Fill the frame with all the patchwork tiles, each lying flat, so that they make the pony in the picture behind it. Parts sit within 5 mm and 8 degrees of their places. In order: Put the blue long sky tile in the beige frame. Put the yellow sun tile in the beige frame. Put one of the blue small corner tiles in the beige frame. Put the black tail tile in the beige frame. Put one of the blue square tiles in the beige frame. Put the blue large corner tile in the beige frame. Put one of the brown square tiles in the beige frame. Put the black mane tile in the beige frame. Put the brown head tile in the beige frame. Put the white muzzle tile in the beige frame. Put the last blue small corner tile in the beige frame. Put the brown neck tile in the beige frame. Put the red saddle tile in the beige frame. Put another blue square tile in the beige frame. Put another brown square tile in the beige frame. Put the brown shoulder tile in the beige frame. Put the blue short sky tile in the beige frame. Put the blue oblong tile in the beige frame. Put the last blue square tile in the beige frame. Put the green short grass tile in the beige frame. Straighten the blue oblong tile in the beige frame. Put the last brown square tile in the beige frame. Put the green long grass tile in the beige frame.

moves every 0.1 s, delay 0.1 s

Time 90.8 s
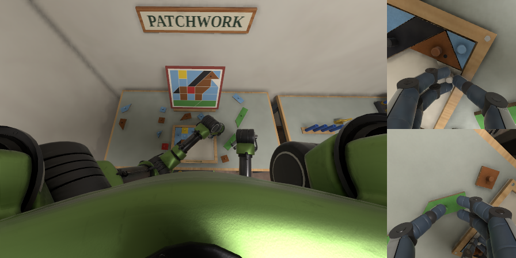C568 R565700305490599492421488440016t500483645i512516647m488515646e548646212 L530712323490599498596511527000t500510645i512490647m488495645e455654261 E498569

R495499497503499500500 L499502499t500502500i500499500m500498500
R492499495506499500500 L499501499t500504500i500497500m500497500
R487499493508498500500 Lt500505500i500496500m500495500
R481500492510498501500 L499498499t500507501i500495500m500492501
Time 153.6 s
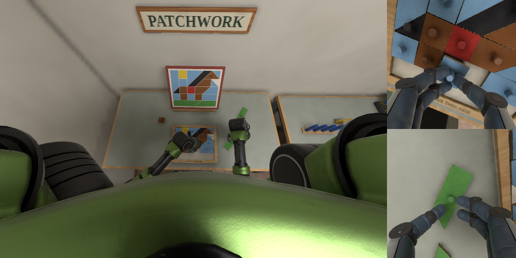C568 R563708314488599503403488521015t500483645i512516647m488515646e552653230 L495709299488599497596512527002t500510645i512488647m488494645e426653232 E498569

R499515501 L500502500500495500500
R499516500t500504500i500496500m500497500 L500502500
R499514500i500495500m500496500 L500504499501498500500
R499510500t500504500i500495500 L500506499
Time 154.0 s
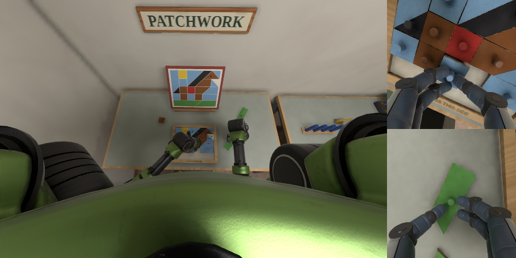C568 R563712314488599503403488521014t500484645i512515647m488515646e552653230 L495709299489599496594512531002t500510645i512488647m488494645e426653232 E498569

R500505500t500504500i500495500m500496500 L499506500
Rt500504500i500495500m500496500 L497505502
Rt500499500i500500499m500496500
Ri500500499m500496500
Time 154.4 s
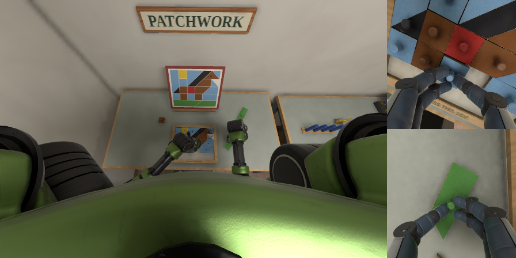C568 R563714314488599503403488521006t500488645i512511647m488511646e552653230 L495711299488599496594512532002t500510645i512488647m488494645e426653232 E498569

Rm500496500
Rt500501500i500497499m500501500
Rt500504499i500495499m500499499
hold
R500495499i500495498 L500501500t500499499i500502499
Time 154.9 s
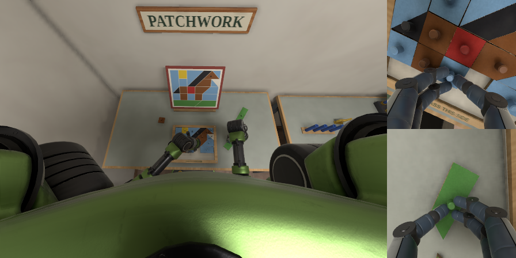C568 R563714314488599503403488521004t500488645i512512647m488507646e552653230 L494712299489599497594512532002t500510645i512488647m488494645e426653232 E498569

R499485499 L500502500t500501500i500501500
R499474499500499500500 Lt500501500i500499500m500498500
R497466498500496500500 Lt500503500i500497500m500497500
R494469496500491500500 L500500499t500504500i500496500m500495500
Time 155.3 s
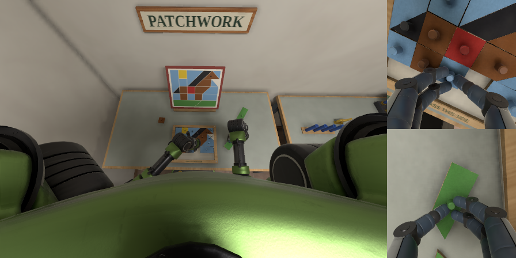C568 R563711314488599503403488521003t500489645i512511647m488506645e552653230 L494712299489599497594512532003t500511645i512487647m488494645e426653232 E498569

R488479494500483500500 L500499499t500506501i500495500m500493501
R481490490499474500500 L500495499t500506501i500499500m500494501
R474497487500464500500 L500488499t500506501m500495501
R469499484500457500500 L496482503t500502500
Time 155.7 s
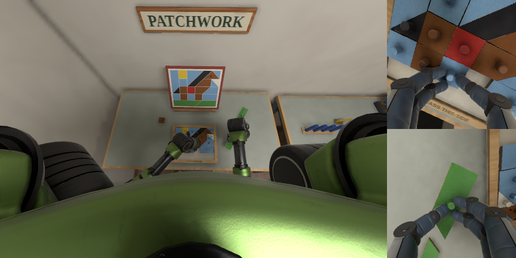C568 R560702312488599500401488505003t500489645i512511647m488506645e554652227 L494712299489599497594512532014t500516646i512483647m488487646e426653232 E498569

R466500482500452501500 L490477509500501501500
R465500481500450501500 L477479522500503501500t500499500
R464500480500450501500 L463486537500504500500t500499500
R463500480500449501500 L449493551500505500500
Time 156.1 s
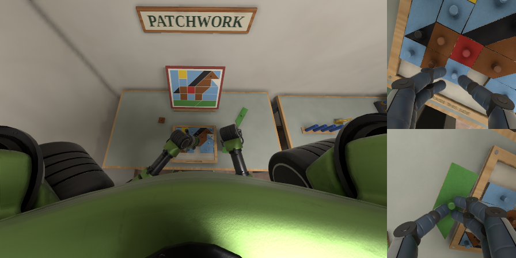C568 R549702307490599494412488454003t500489645i512511647m488506645e562649219 L491705302488599497594512531016t500518646i512484647m488485646e427653231 E498569

R463499480500449501500 L440498560500506500500
R463499479500449501500 L436499564500507501500
R464500479501449501500 L434500566500507501500
R464500478500450501500 L433500566500507501500
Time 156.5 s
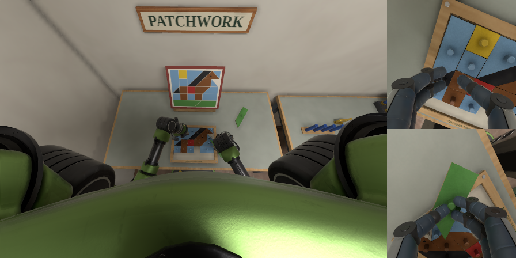C568 R536702300495599489453488412003t500489645i512511647m488506645e574645217 L473704321489599497596512525016t500517646i512484647m488485646e438655236 E498569

R464500478500450501500 L433500566500507501500
R465500479500452501500 L437501562500507501500
R468500480500455501500 L444502555500506501500
R473502483499462501500 L458505542500505501500
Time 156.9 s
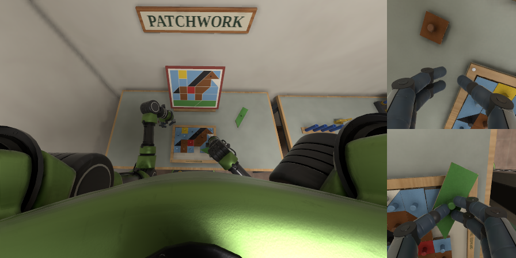C568 R525702293502599488509488401003t500489645i512511647m488506645e585643220 L451704342489599498598512517016t500517646i512484647m488485646e442656255 E498569

R479505486499470501500 L473507526
R486509490499480501500 L487508512
R492513493500489501500 L495507503
R497515496 L499505500
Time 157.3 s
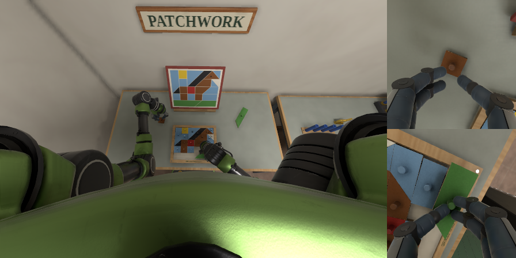C568 R517704288507599489546487412003t500489645i512511647m488506645e589644224 L440706353488599498598512513016t500517646i512484647m488485646e440654267 E498569

R499514498
R500510499500500501500
hold
hold
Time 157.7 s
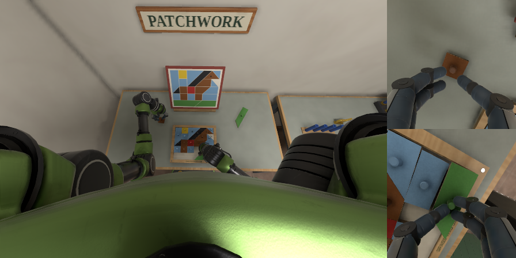C568 R516708287506599489550488414003t500489645i512511647m488506645e589644225 L439708354488599498598512513016t500517646i512484647m488485646e440654267 E498569

hold
hold
R500500500501502500500
R499501500501503500500
R499502500501503500500
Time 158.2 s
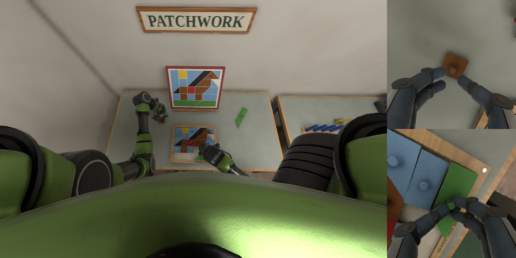C568 R516709287506599490549488414003t500489645i512511647m488506645e589643225 L439708354488599498598512513016t500517646i512484647m488485646e440654267 E498569

R499502499501502500500
R500504499
R500505499
R501506499
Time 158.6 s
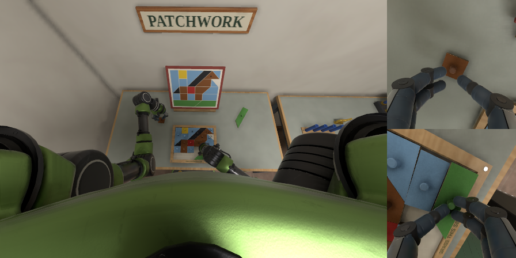C568 R516710288505599491547489412003t500489645i512511647m488506645e590644225 L439708354488599498598512513016t500517646i512484647m488485646e440654267 E498569

R501505499
hold
hold
hold
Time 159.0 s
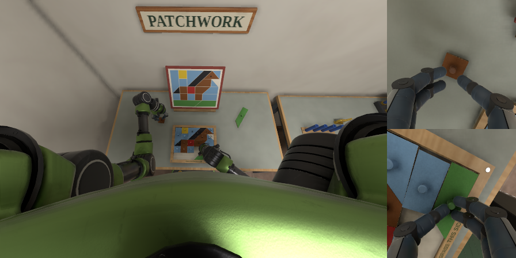C568 R516712288506599491547489412003t500489645i512511647m488506645e590644225 L439708354488599498598512513016t500517646i512484647m488485646e440654267 E498569

R500501499i500496499 L501496498501501500500
R500502499t500501500i500499500 L502493495502502500500
Rt500499500i500501500m500501500 L507490487505506499500
Rt500498500i500502500m500503500 L513490478507511499500
R500499499t500496500i500503499m500504500 L522493466508517499500
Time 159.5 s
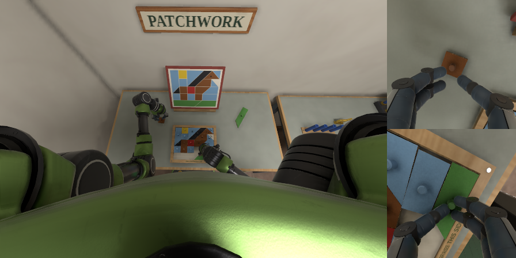C568 R517712287505599491547489412003t500489645i512512647m488506645e590644225 L440706353488599501599512511016t500517646i512484647m488485646e440655265 E498569

R500497499t500495500i500503499m500504500 L530497457509522500500
R500491499 L539500451507526500500
R501485500500501500500t500499500m500505500 L544501448506529500500
R503479503500503500500t500500501m500505501 L549500448504530500500
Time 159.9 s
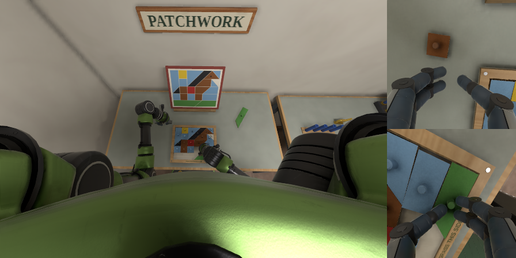C568 R516711288506599491547489412011t500484645i512515646m488510645e590644225 L449704341490599513599512489016t500517646i512484647m488485646e442656250 E498569

R508477508500506500500t500500501 L552501449503530500500
R517482519500513499500m500503501 L553501450503529499500
R528490531500520499500t500499500 L554501451503529499500
R540496545500529500500 L555501452503530498500
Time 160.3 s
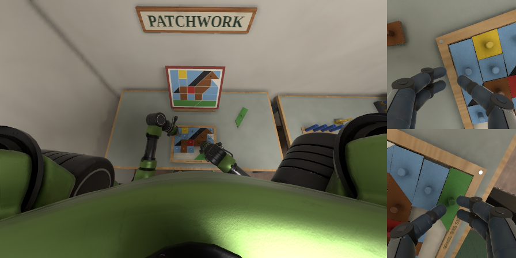C568 R519705290505599490541489410014t500484646i512516646m488515646e588643222 L466705324495598520589514457016t500517646i512484647m488485646e440655235 E498569

R549499555500536500500 L557501453503530497500
R556500561500541500500 L564501457502529496500
R560500564500543499500 L571502462501528497500
R562500566500544499500 L577501471497525501500
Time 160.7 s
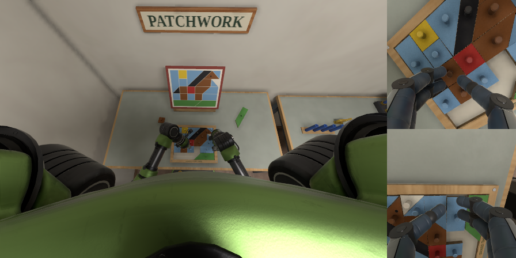C568 R533704307500599488505488401015t500483645i512516646m488516646e568647217 L486705308505597525569515430016t500517646i512484647m488485646e432653231 E498569

R562500567500544499500 L578500479494521506500
R563500567500544499500 L568500487491516510500
R563500566500544499500 L554500493490511513500
R563499565500544499500 L534500496492506511500
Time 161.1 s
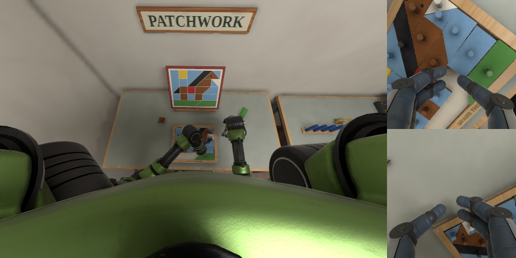C568 R554704329494599489456487411015t500483645i512516646m488516646e554654234 L511705299505598519548514413016t500517646i512484647m488485646e437656245 E498569

R561499563500543498500 L518499498495503508500
R558498561500542498500
R553498556500539498500
R544500546501532499500 L500500499
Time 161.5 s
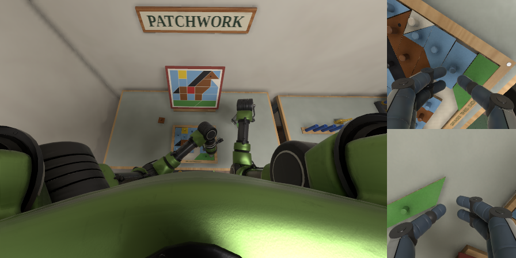C568 R574704350489599492419487443016t500483645i512516646m488516646e553656259 L519705298495599512541513410016t500517646i512484647m488485646e447656253 E498569

R533502535501524499500
R520506521501515499500
R510507511
R503507503500503499500
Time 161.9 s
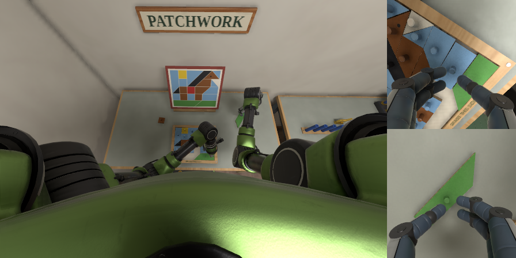C568 R587705363487599496405487472016t500483645i512516646m488516646e557653276 L519706298495599511541512410016t500517646i512484647m488485646e447656253 E498569

R500506500
hold
hold
hold
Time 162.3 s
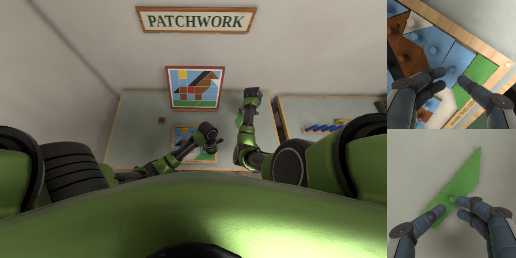C568 R588708365488599496404487474016t500483645i512516646m488516646e558652278 L519706298495599512541512410016t500517646i512484647m488485646e448656254 E498569

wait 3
L498500499
hold
hold
R499498499
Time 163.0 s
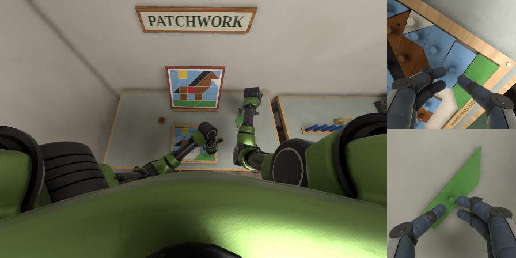C568 R588708365488599496404488474016t500483645i512516646m488516646e558652278 L519706298495599511541512410016t500517646i512484647m488485646e447656254 E498569

hold
hold
hold
L499505499
L499510499
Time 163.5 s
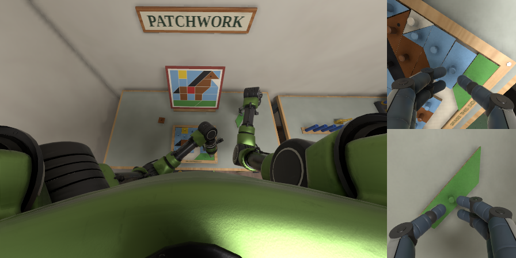C568 R588708365488599496404488474016t500483645i512516646m488516646e558652278 L519706298495599511541512410016t500517646i512484647m488485646e447656254 E498569

L499515499
L499516499t500495500i500505500m500504500
L499513499i500506500
L499510499t500494500i500506500m500505500
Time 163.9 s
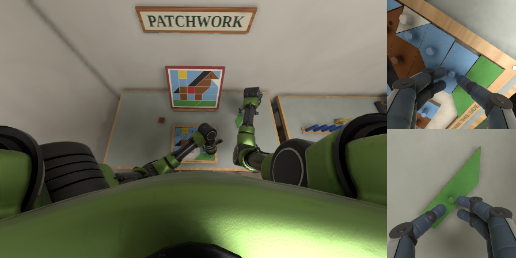C568 R588708364488599496404488474016t500483645i512516646m488516646e558652278 L519711298495599511541512410012t500515646i512486647m488486646e447656253 E498569

L499505499500500500500t500494500i500506500m500505500
Lt500499499i500501499m500505500
Lt500501500i500501499m500505500
Lt500499500i500503499m500502500
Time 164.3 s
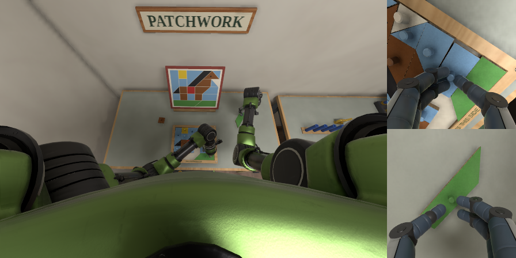C568 R588708365488599496404488474016t500483645i512516646m488516646e558652278 L519712298495599511541512410004t500511645i512488647m488492647e447656254 E498569

Lt500495499i500506499m500501499
Lt500494498i500507498m500501499
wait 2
L500500499
hold
L501499500499499500500
L502499500
hold
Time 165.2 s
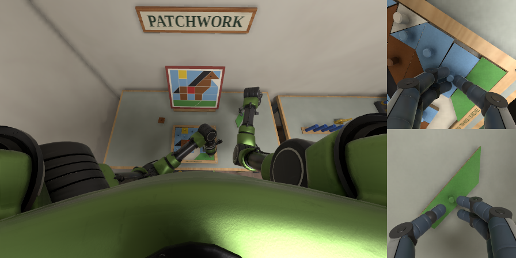C568 R588708365488599496404488474016t500483645i512516646m488516646e558652278 L519712298495599511541512410001t500510645i512489648m488494646e447656254 E498569

L502500500
hold
hold
hold
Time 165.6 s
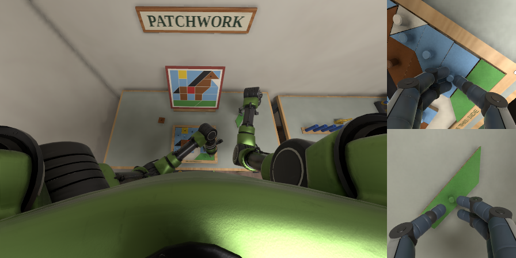C568 R588708365488599496404488474016t500483645i512516646m488516646e558652278 L520712298495599510542511410001t500510645i512489648m488494646e448656254 E498569

L499500499t500497499i500506498
L499501499t500499500i500502500
Lt500501500i500499500m500499500
Lt500502500i500498500m500497500
Lt500504500i500497499m500496500
L499498499t500505500i500496499m500495500
L499492499t500508500i500496499m500493500
L500485499t500508501i500498500m500494501
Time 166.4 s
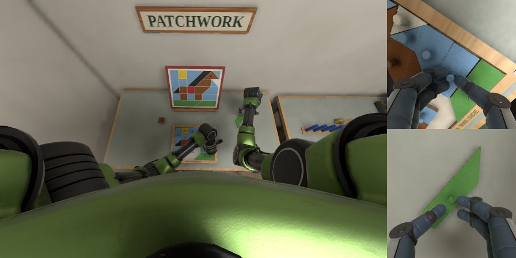C568 R588708365488599496404488474016t500483645i512516646m488516646e558652278 L520712298495599510542511410009t500514645i512485647m488490646e448656254 E498569

R499499499 L499478499t500502501
L499476499i500501500
L499482499
L499492499501501500500
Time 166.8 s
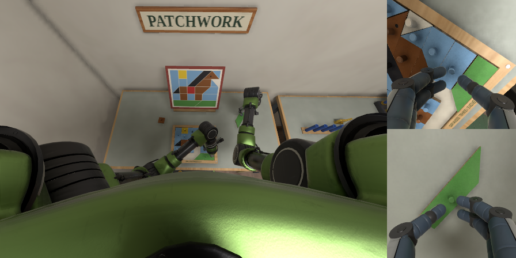C568 R588708365488599496404488474016t500483645i512516646m488516646e558652278 L520705298495599510542512410016t500518646i512484647m488485647e448656254 E498569

L499500499
L498503499
L498503499
L498503499
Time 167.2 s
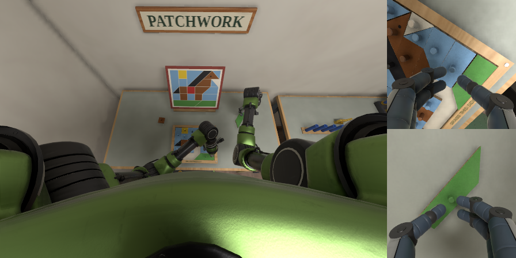C568 R588708364488599496404488474016t500483645i512516646m488516646e558652278 L520705298495599511541512410016t500517646i512484647m488485647e448656254 E498569

hold
hold
hold
L500505499
L500511500
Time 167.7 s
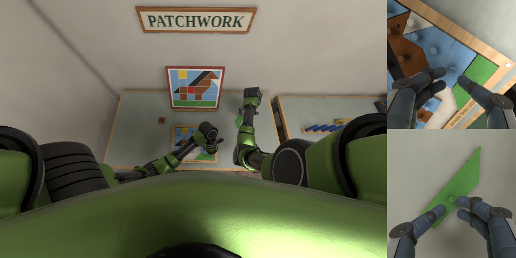C568 R588708365488599496404488474016t500483645i512516646m488516646e558652278 L520706298495599511541512410016t500517646i512484647m488485647e448656254 E498569

L500515500
L499516500t500495500i500505500m500504500
L499513499t500494500i500506500m500505500
L499510499t500494500i500506500m500505500
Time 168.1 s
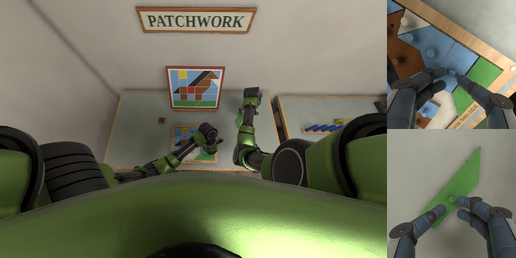C568 R588708365488599496404488474016t500483645i512516646m488516646e558652278 L520710298495599511541512410014t500516646i512485647m488485647e448656254 E498569

Lt500494500i500506500m500505500
Lt500500499i500501499m500505500
L499502499m500505500
Lt500497499i500505498m500501499
